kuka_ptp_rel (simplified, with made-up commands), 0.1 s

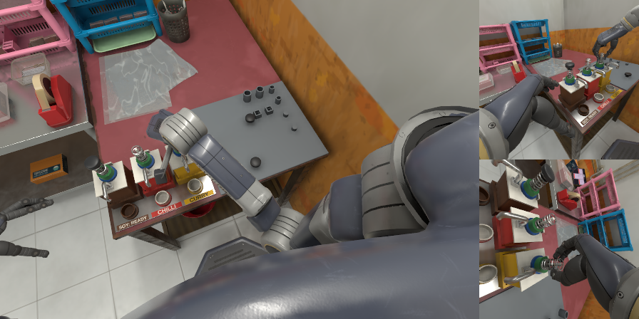R joints -57 18 25 98 -16 -72 -24, 475 24 195, 27 -26 -93, 70 71 0, 23, tips 14 26 125, 24 64 126, 7 63 126, -10 43 57, -21 42 52. L joints 96 23 -45 80 79 -102 -50, 349 374 191, 4 -61 -79, -92 28 -26, 96, tips 15 12 123, 21 -106 124, 4 -106 125, -13 -107 122, -28 -104 102. Torso joints 699. Base. Head -22 64. Camera 90 -21 763, 41 -16 -90, -37 -93 0

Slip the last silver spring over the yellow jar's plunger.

R: PTP_REL {A1 0.04, A2 0.21, A3 -0.07, A4 0.43, A5 -0.04, A6 -0.59, A7 -0.15}
R: GRIP(26.8)
R: SET_thumb({thumb_x -0.1, thumb_y -2.6, thumb_z 0.0})
R: SET_index({index_x 0.2, index_y 1.4, index_z 0.1})
R: SET_middle({middle_x 0.0, middle_y 1.2, middle_z 0.0})
L: PTP_REL {A1 0.04, A2 -0.03, A3 0.00, A4 0.05, A5 -0.01, A6 -0.03, A7 0.00}
